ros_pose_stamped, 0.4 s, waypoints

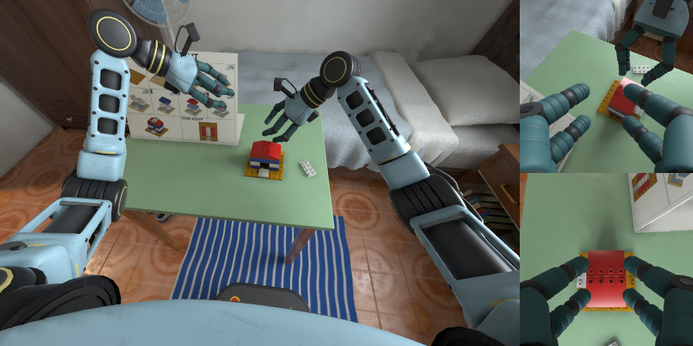R 550 24 881, 1 60 -80, 100 -2 0, 32, tips 19 -24 131, 19 24 131, -19 25 131, -19 -24 131. L 555 155 985, 35 -68 -64, -89 -46 0, 31, tips 19 24 131, 19 -23 131, -19 -24 131, -19 24 131. Base. Camera 126 10 1261, 57 7 -82, 12 -99 0
right_pose: {position: {x: 0.5499, y: 0.0238, z: 0.8807}, orientation: {x: -0.677, y: -0.664, z: -0.226, w: 0.223}}
right_gripper: {position: 0.0318}
right_thumb: {thumb_x: 0.0186, thumb_y: -0.0239, thumb_z: 0.1313}
right_index: {index_x: 0.0186, index_y: 0.0241, index_z: 0.1312}
right_middle: {middle_x: -0.0186, middle_y: 0.0248, middle_z: 0.1312}
right_ring: {ring_x: -0.0186, ring_y: -0.0241, ring_z: 0.1310}
left_pose: {position: {x: 0.5546, y: 0.1548, z: 0.9849}, orientation: {x: 0.774, y: -0.472, z: 0.360, w: 0.220}}
left_gripper: {position: 0.0311}
left_thumb: {thumb_x: 0.0186, thumb_y: 0.0239, thumb_z: 0.1312}
left_index: {index_x: 0.0186, index_y: -0.0234, index_z: 0.1308}
left_middle: {middle_x: -0.0186, middle_y: -0.0241, middle_z: 0.1310}
left_ring: {ring_x: -0.0186, ring_y: 0.0243, ring_z: 0.1313}
base: {forward: 0.0000, left: 0.0000, turn_left: 0.000}

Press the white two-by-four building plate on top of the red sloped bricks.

right_pose: {position: {x: 0.5497, y: 0.0244, z: 0.8807}, orientation: {x: -0.677, y: -0.664, z: -0.226, w: 0.223}}
right_gripper: {position: 0.0601}
right_thumb: {thumb_x: 0.0186, thumb_y: -0.0426, thumb_z: 0.1344}
right_index: {index_x: 0.0186, index_y: 0.0438, index_z: 0.1343}
right_middle: {middle_x: -0.0186, middle_y: 0.0443, middle_z: 0.1343}
right_ring: {ring_x: -0.0186, ring_y: -0.0438, ring_z: 0.1340}
left_pose: {position: {x: 0.5548, y: 0.1547, z: 0.9847}, orientation: {x: 0.774, y: -0.472, z: 0.360, w: 0.220}}
left_gripper: {position: 0.0316}
left_thumb: {thumb_x: 0.0186, thumb_y: 0.0242, thumb_z: 0.1306}
left_index: {index_x: 0.0186, index_y: -0.0238, index_z: 0.1309}
left_middle: {middle_x: -0.0186, middle_y: -0.0240, middle_z: 0.1311}
left_ring: {ring_x: -0.0186, ring_y: 0.0242, ring_z: 0.1313}
base: {forward: 0.0000, left: 0.0001, turn_left: 0.001}
